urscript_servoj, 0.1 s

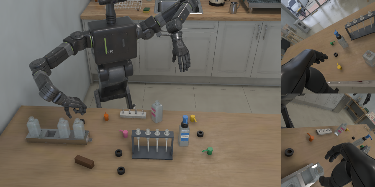R joints 79 52 -70 64 118 -97 -86, 483 -343 1058, -3 2 -100, -18 98 2, 46, tips 15 16 125, 24 77 126, 6 77 125, -10 40 66, -22 40 59. L joints -16 124 28 125 90 -55 58, 406 271 1188, 0 0 -100, -100 0 0, 96, tips 15 12 123, 21 -106 124, 4 -106 125, -13 -107 122, -28 -104 102. Torso joints 373. Base. Camera 1719 -379 2014, -78 25 -57, 32 95 -2
servoj([1.3821, 0.9158, -1.2290, 1.1131, 2.0515, -1.6949, -1.4924]) # right
rq_move(133) # right
set_thumb([0.015, 0.016, 0.125]) # right
set_index([0.024, 0.077, 0.126]) # right
set_middle([0.006, 0.077, 0.125]) # right
set_ring([-0.010, 0.040, 0.066]) # right
set_little([-0.022, 0.040, 0.059]) # right
servoj([-0.2735, 2.1572, 0.4888, 2.1894, 1.5731, -0.9584, 1.0153]) # left
rq_move(0) # left
set_thumb([0.015, 0.012, 0.123]) # left
set_index([0.021, -0.106, 0.124]) # left
set_middle([0.004, -0.106, 0.125]) # left
set_ring([-0.013, -0.107, 0.122]) # left
set_little([-0.028, -0.104, 0.102]) # left
set_torso([0.373])
set_base([0.000, 0.000, 0.0000])

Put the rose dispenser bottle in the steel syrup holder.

servoj([1.3852, 0.9105, -1.2307, 1.1220, 2.0485, -1.6903, -1.4785]) # right
set_middle([0.006, 0.078, 0.126]) # right
servoj([-0.2696, 2.1397, 0.4786, 2.1839, 1.5711, -0.9585, 0.9973]) # left
set_base([0.008, 0.026, -0.0253])
